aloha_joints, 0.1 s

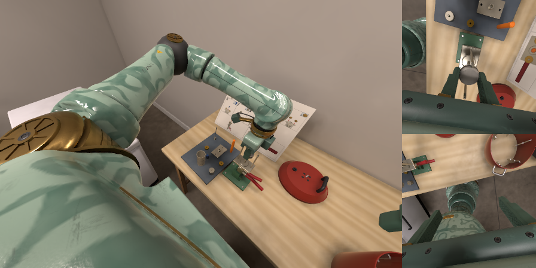R joints 145 42 -105 129 161 -101 111, 305 -149 430, 0 0 -100, 0 -100 0, 110. L joints 104 32 -110 107 117 -87 9, 442 126 204, 0 1 -100, 100 -1 0, 34. Torso joints 349. Base. Camera 117 56 623, 47 47 -75, 71 -70 0
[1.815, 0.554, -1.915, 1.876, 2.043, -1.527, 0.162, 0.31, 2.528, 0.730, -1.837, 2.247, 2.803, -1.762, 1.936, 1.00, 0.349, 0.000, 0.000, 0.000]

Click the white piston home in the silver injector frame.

[1.811, 0.555, -1.916, 1.879, 2.036, -1.524, 0.165, 0.15, 2.528, 0.730, -1.837, 2.247, 2.803, -1.762, 1.936, 1.00, 0.349, 0.000, 0.000, 0.000]
